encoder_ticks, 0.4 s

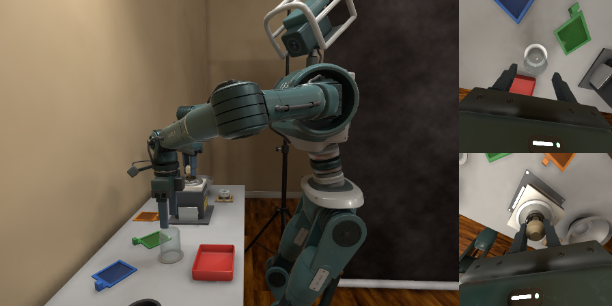R joints 86 13 -92 88 -94 87 -153, 453 1 174, 0 0 -100, 74 -67 0, 32. L joints 87 55 -104 103 84 -75 51, 449 269 119, 0 1 -100, 3 -100 -1, 72. Torso joints 448. Base. Camera 220 909 425, 9 -98 -19, -100 -9 -1
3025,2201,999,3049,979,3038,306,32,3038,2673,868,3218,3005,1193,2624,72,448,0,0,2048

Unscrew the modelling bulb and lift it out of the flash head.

3025,2201,999,3048,980,3039,300,47,3038,2672,868,3218,3005,1193,2624,72,448,0,0,2048
